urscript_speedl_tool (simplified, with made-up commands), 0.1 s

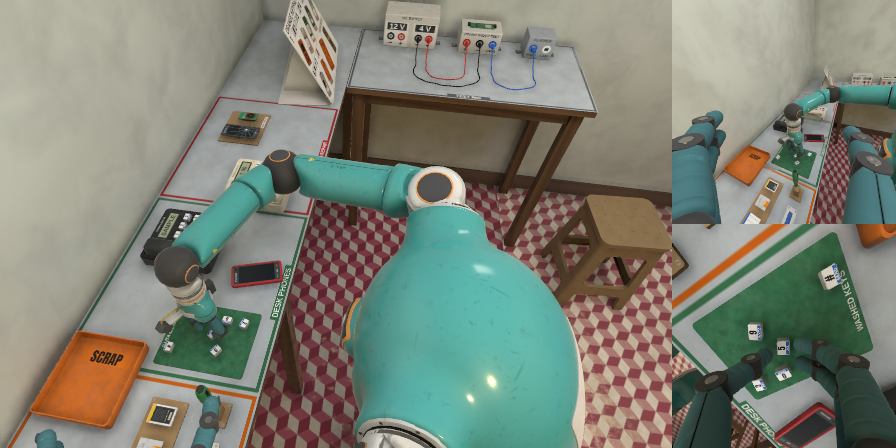R -267 839 404, 1 100 0, -80 1 60, 23, tips 0 -21 145, 12 19 146, -12 19 146. L -199 457 110, -31 17 93, 95 14 29, 126, tips 0 75 145, 12 -74 147, -12 -74 147. Base. Camera 879, 0 77 64, 100 0 0

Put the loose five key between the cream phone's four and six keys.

right: speedl(in_tool([0.001, 0.001, 0.043, 0.00, 0.00, 0.00]), a=5)
right: rq_move(209)
right: set_thumb([0.000, 0.000, 0.000])
right: set_index([0.000, 0.000, 0.000])
right: set_middle([0.000, 0.000, 0.000])
left: speedl(in_tool([0.000, 0.000, 0.000, 0.00, 0.00, 0.00]), a=5)
left: rq_move(0)
left: set_thumb([0.000, 0.000, 0.000])
left: set_index([0.000, 0.000, 0.000])
left: set_middle([0.000, 0.000, 0.000])
set_base([0.000, 0.000, 0.00])
